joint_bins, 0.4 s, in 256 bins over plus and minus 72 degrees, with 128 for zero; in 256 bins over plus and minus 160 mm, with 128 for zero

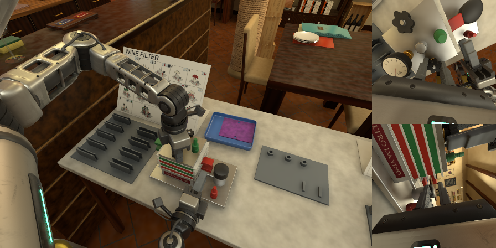R joints 4 11 -55 95 -85 -24 5, 426 80 96, 86 51 0, 1 0 100, 21. L joints 90 46 -103 115 85 -78 56, 391 167 148, 0 0 -100, -23 -97 0, 29. Torso joints 472. Base. Camera 192 -179 662, 40 59 -70, 82 -57 -1

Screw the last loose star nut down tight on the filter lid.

128 128 128 128 127 128 129 50 129 127 126 128 128 129 48 0 129 128 128 128
